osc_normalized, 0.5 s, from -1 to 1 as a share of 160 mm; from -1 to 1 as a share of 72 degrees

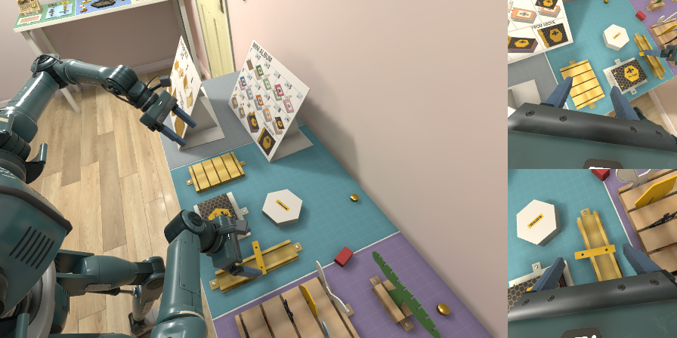R 503 -141 66, 57 -10 -81, -17 -99 0, 107. L 464 212 198, 52 -38 -77, -59 -81 0, 70. Base. Camera 434 -433 711, 22 62 -75, 91 -40 -7

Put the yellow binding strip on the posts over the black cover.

[0.091, -0.022, -0.197, 0.000, 0.000, 0.000, -0.95, 0.000, 0.000, 0.000, 0.000, 0.000, 0.000, -0.28, 0.000, 0.000, 0.000]
